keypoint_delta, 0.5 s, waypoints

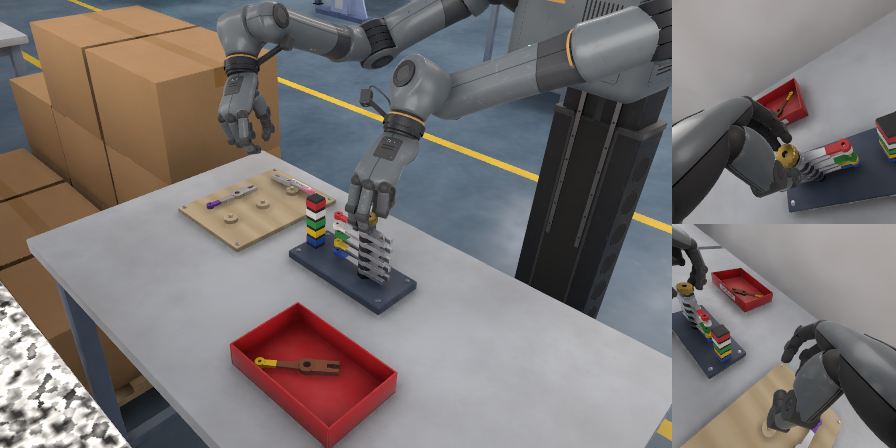R -131 458 962, 32 94 -6, -37 7 -93, 22, tips 17 20 107, 26 73 109, 6 44 75, -13 40 67. L 63 485 770, -1 100 1, 51 0 86, 34, tips 17 -21 123, 26 -73 125, 6 -72 124, -13 -40 66. Base. Camera 619, 1 55 84, 100 -2 0

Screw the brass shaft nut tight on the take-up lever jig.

R501500500502501503498501494t500500500i500500500m500500500r500500500 L498500502445500491557500503t499499500i500500500m500500500r500500500 B500500500
